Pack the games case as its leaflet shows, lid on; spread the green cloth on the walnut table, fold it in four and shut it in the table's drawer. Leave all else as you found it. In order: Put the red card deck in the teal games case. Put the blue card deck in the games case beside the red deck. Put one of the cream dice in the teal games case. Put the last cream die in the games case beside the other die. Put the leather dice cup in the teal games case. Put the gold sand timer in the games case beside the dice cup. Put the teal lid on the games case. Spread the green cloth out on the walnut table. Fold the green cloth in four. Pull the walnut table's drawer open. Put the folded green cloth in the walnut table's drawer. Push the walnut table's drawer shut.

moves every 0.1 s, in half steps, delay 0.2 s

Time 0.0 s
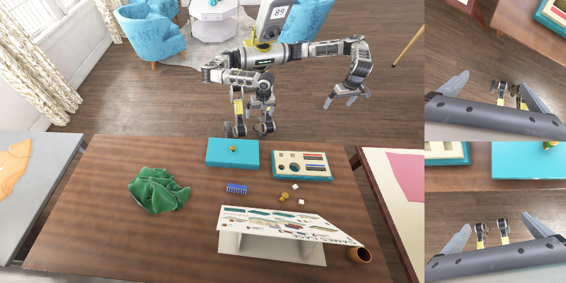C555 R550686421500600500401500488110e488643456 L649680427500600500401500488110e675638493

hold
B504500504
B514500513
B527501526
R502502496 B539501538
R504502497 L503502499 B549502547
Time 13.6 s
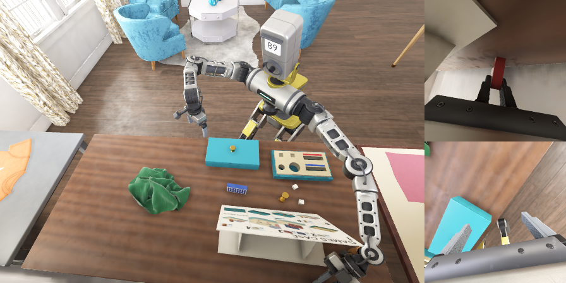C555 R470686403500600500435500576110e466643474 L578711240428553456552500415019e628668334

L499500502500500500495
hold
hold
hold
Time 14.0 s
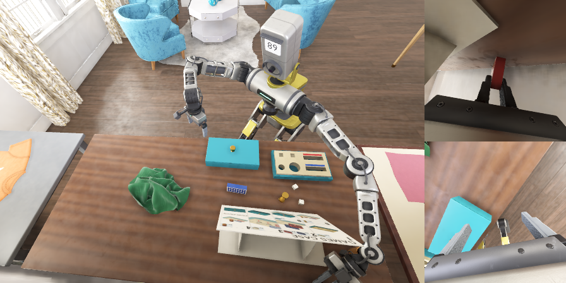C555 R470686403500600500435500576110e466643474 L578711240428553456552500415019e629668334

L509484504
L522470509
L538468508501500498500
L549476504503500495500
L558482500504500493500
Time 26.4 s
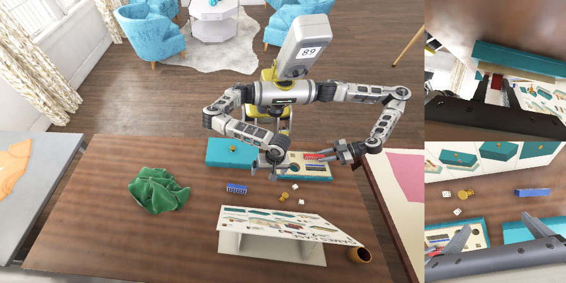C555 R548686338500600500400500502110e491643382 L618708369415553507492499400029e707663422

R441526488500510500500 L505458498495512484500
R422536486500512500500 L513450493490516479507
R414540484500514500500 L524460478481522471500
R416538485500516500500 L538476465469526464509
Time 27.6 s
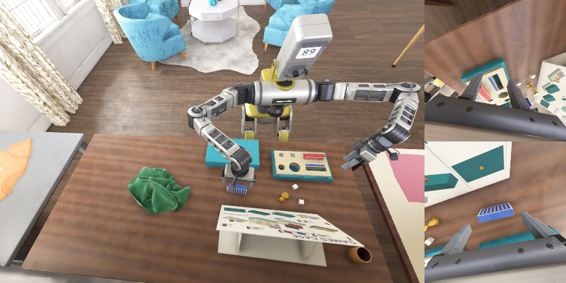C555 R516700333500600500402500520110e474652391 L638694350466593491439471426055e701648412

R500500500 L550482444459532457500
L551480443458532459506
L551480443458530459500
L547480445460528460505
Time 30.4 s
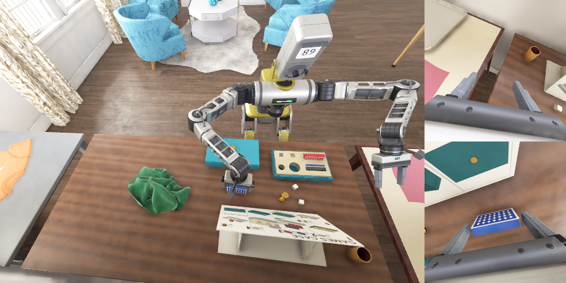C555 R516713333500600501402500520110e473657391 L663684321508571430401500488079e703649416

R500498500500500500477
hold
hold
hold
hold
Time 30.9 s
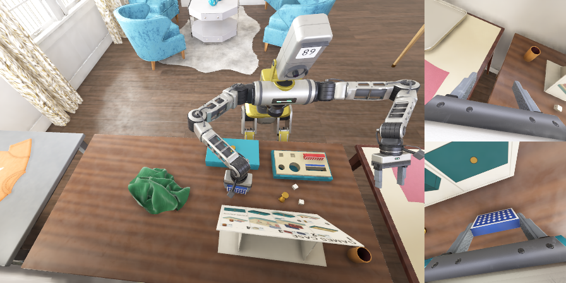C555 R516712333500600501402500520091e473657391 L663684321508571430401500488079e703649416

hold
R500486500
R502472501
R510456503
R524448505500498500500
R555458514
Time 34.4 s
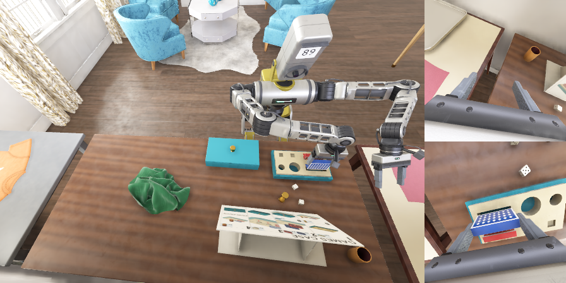C555 R613700355500600500400500509091e543647375 L663684321508571430401500488079e703649416

R501512498
R500510500
R500510500
R500510500
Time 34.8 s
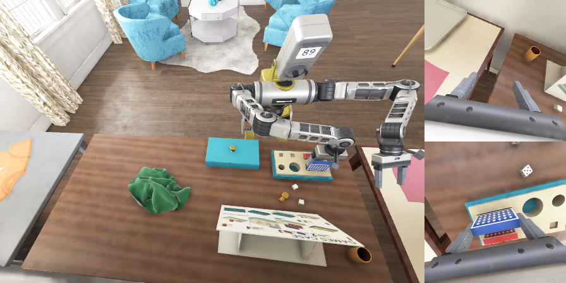C555 R613701355500600500400500509091e544647375 L663684321508571430401500488079e703649416

R500510500
R500510500
R500510500
R500510500
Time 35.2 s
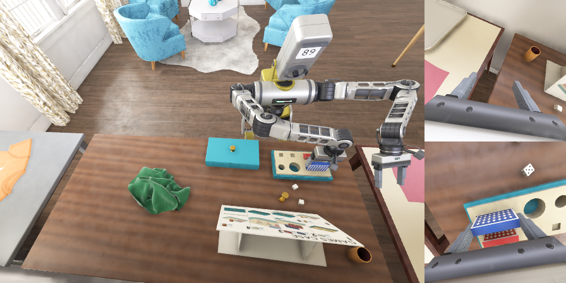C555 R613704355500600500400500509091e544649375 L663684321508571430401500488079e703649416

R500510500
R500510500
R500510500
R500510500
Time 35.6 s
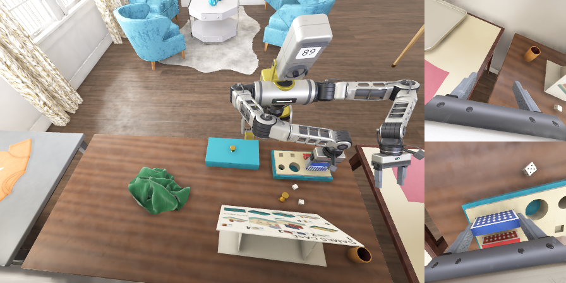C555 R613706355500600500400500509091e544650374 L663684321508571430401500488079e703649416

R500510500
R500510500
R500510500
R500506500
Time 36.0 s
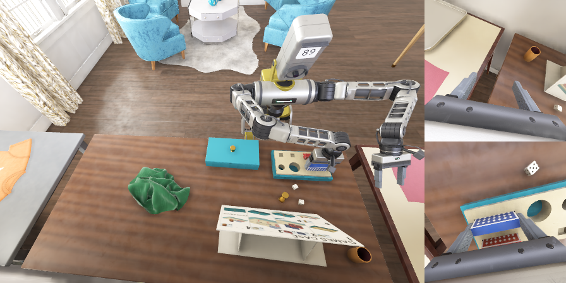C555 R613708355500600500400500509091e543651374 L663684321508571430401500488079e703649416

R500502500
hold
R500500500
hold
R500500500500502500510
hold
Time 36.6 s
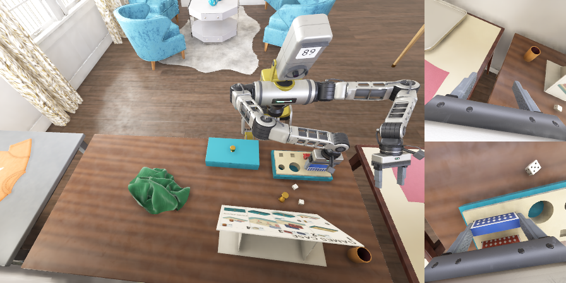C555 R613710355500600500400500509091e543652374 L663684321508571430401500488079e703649416

hold
hold
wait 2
R500488500498498499500
R498474499498496499500
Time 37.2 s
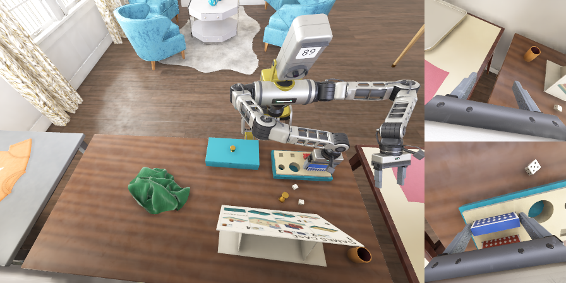C555 R613710355500600500400500509101e543652374 L663684321508571430401500488079e703649416

R496458496496492498500
R487452489494486499485
R463470475489476499500
R440496459484466496468
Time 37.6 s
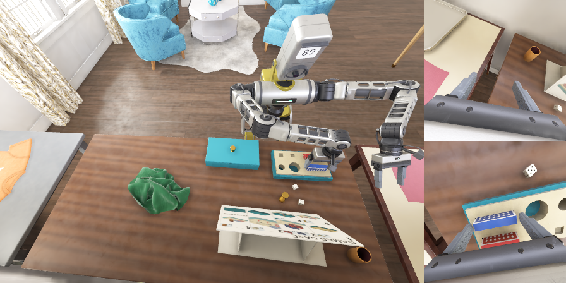C555 R612704354500600498400501506101e542649374 L663684321508571430401500488079e703649416

R422514446480460495500e408496488
R419520444479458496488
R427520450482462496500
R438518458486468497496
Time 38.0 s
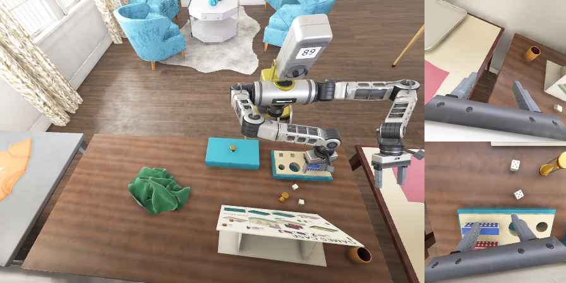C555 R600702346504599487402502482069e529646373 L662684321508571430401500488079e703649416

R456512471489478499500
R475506483494488499500
R488504492498494499500
hold
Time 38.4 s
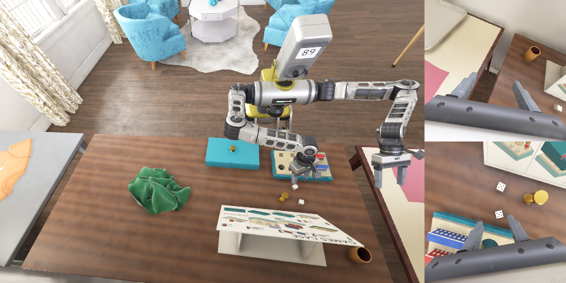C555 R587706338511597477409500459053e513649373 L662684321508571430401500488079e703649417

hold
hold
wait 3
R502516496500504500500
R503534495500506500500
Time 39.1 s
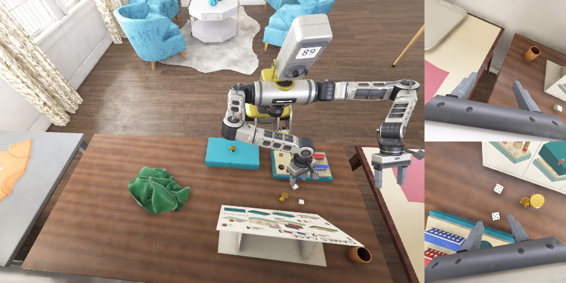C555 R585706337512597477410500457053e511649373 L663684321508571430401500488079e703649416

R503542495499506502500
R504538496
R504532496
R502526496
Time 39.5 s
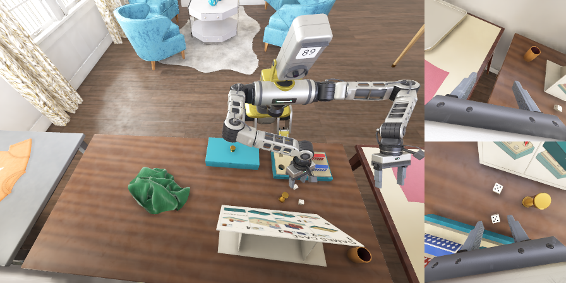C555 R586712336510597476408500460053e512652372 L662684321508571430401500488079e703649416

R499516497
R500510500
R500504500
R500502500
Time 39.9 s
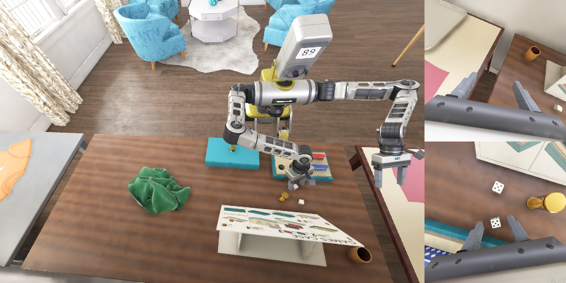C555 R586718335510597476408500460053e513655371 L662684321508571430401500488079e703649416

hold
hold
R500500500500500500462
hold
hold
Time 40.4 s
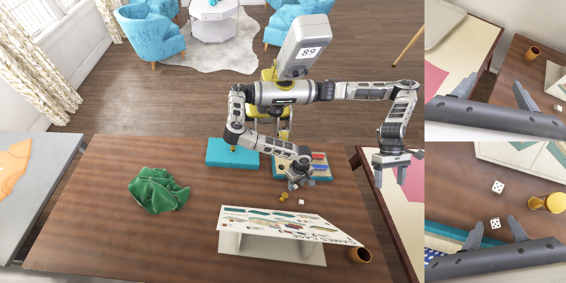C555 R586718335510597476408500460053e513655371 L663684321508571430401500488079e703649416

hold
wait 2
R500484500500502500500
R499468502500504500500
R496452512500508500500
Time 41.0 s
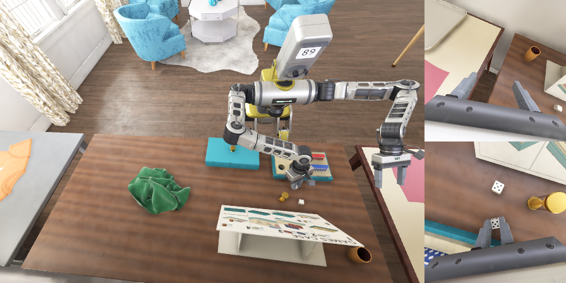C555 R586718335510597476408500460019e513655371 L663684321508571430401500488079e703649416

R490446529500514500500
R482452563500522500500
R474462592500528500500
R470470606500532500500e472454520
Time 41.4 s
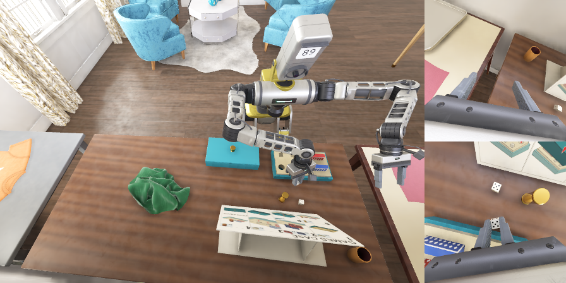C555 R585709338509597476406500466019e512650373 L663684321508571430401500488079e703649416

R470474610500534500500
R470478606502534501500
R472484596503532499500
R481506564503524499500
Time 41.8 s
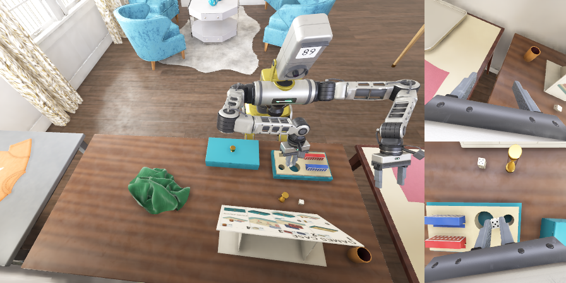C555 R580702360503596473401500488019e506641377 L662684321508571430401500488079e703649416

R491528531502516501500
R499532511502508501500
R501522503500504500500
R500510500
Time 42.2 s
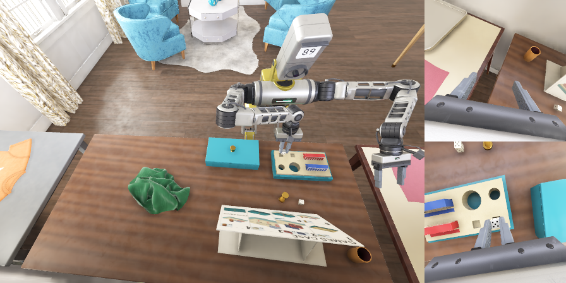C555 R576702374498597474400500507019e506638378 L662684321508571430401500488079e703649416

hold
R500500500
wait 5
R500502500497500501500
R500506500490498502500
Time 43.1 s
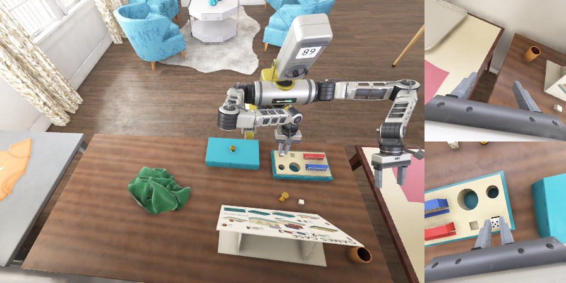C555 R576705375498597474400500509019e507639377 L663684321508571430401500488079e703649416

R500508500488498501500
R500510500493498501500
R498510499
R500510500497500501500
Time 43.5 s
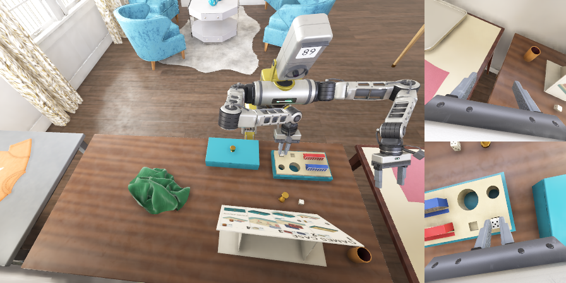C555 R576707375497595468400500508019e508638377 L663684321508571430401500488079e703649416

R500510500e506496501
R499512502
R500500500
hold
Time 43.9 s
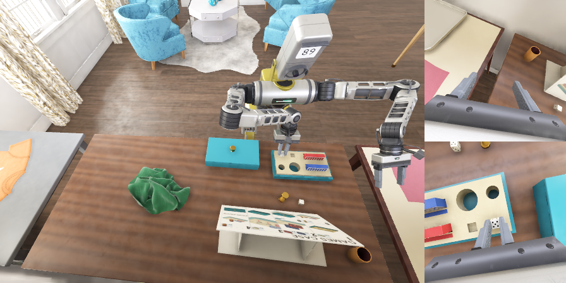C555 R576708374497594466400500508019e509638377 L662684321508571430401500488079e703649416

hold
hold
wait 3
R499498502
R500494504
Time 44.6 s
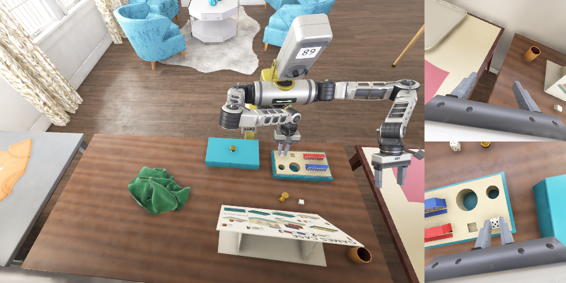C555 R576708374497594467400499508018e509638377 L663684321508571430401500488079e703649416

R501496503
R500502500
R500506500
R499508502
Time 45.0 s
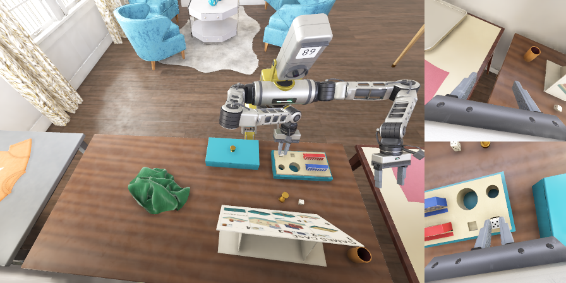C555 R576707375497594467400499508018e509637378 L663684321508571430401500488079e703649416

R500510500
R500510500
hold
hold
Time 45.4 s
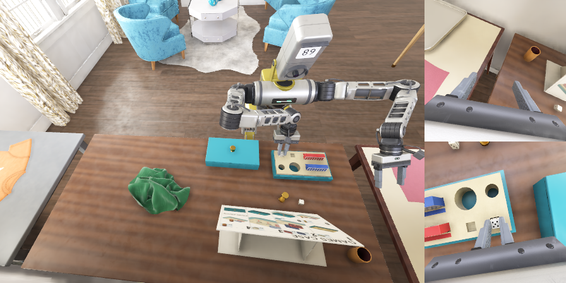C555 R576709375497594467400499508018e510638377 L663684321508571430401500488079e703649416

R500500500500500500511
hold
hold
hold
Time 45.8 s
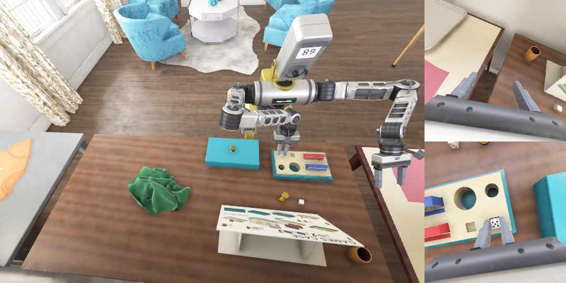C555 R576710375497594467400499508030e510638377 L663684321508571430401500488079e703649416

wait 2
R500488500 L488504483500502500500
R501472498 L476508463500506500500
R501458494502502501500 L461514440500508500500
R504452484502502501505 L448520420500510500500
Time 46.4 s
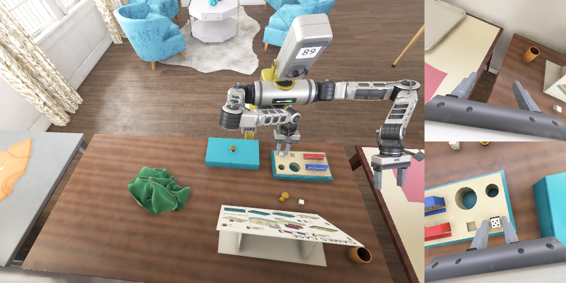C555 R576708375497594467400499507029e510638377 L661684319507571430401500489079e702649415

R512468454503504499500 L440522410500512500500
R518490424503506499504 L439522407500514500500
R523506404504506500500 L441522408500514500500e435494425
R527512397503506499505 L441522408498514499500
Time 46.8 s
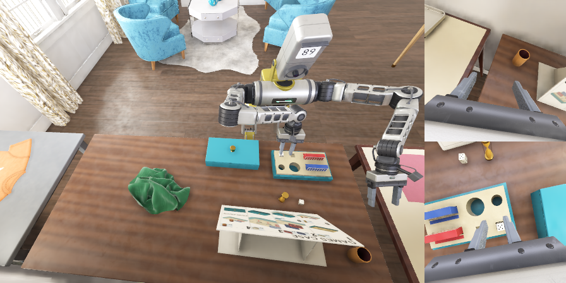C555 R577700368496595469401499510039e508635379 L649689302502571430400500497079e693645401

R525514396503508499500 L441520408498512499500
R525516396503508499505 L442522411500512500500
R526516394503506499500 L448518420499512502500
R527514397501506498504 L457514434497510501500
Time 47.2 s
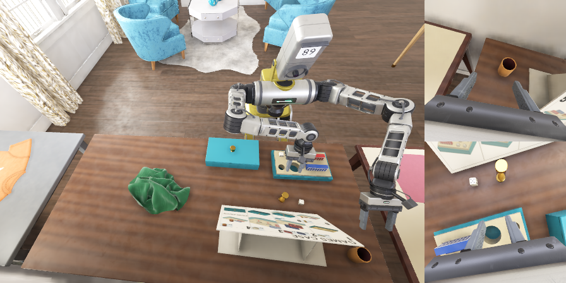C555 R582702346495596472401499516049e514641375 L636694282495571430400500507079e677646384

R523512409501506498500 L471510454498506499500
R520510425501506498500 L483506471498504499500
R515508447501504498500 L493502487
R510504467
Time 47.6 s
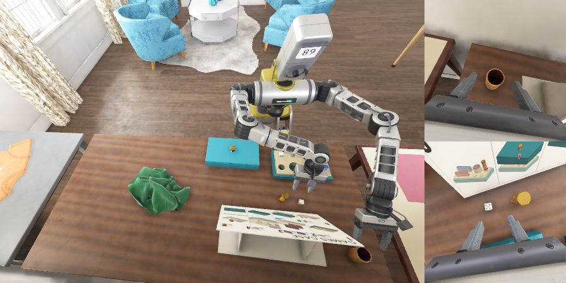C555 R587705325494597475402499520052e525648372 L627697270490571430401500514079e662653374

R505502485 L500500500
hold
hold
hold
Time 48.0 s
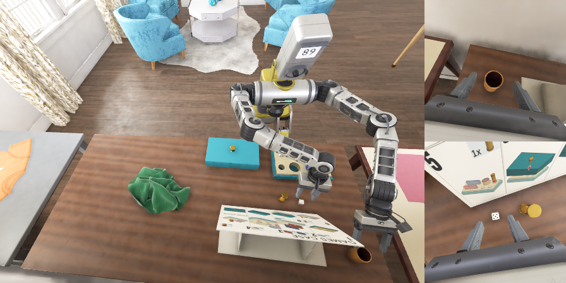C555 R588706318494597475402500522052e531651372 L626697269490571430401500514079e660654374

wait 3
R500516496500506500500
R499534493500510500500
R499542493500508500500
R498538495500506500500
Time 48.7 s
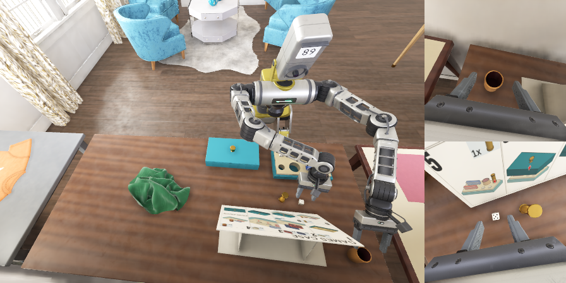C555 R588707318494597475403500523052e531651372 L626697269490571430401500514079e660654374

R500532496
R500526496
R499518497
R500510500
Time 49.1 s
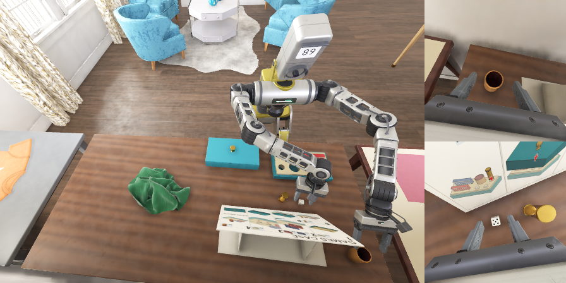C555 R588716317493597475404500528052e533656371 L626697269490571430401500514079e660654374

R500504500
R500502500
hold
hold
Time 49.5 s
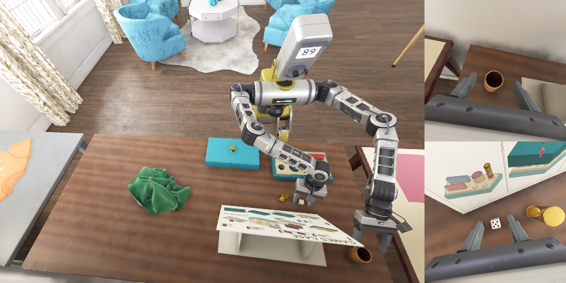C555 R588718316493597475404500528052e533657371 L626697269490571430401500514079e660654374

R500500500500500500463
hold
hold
hold
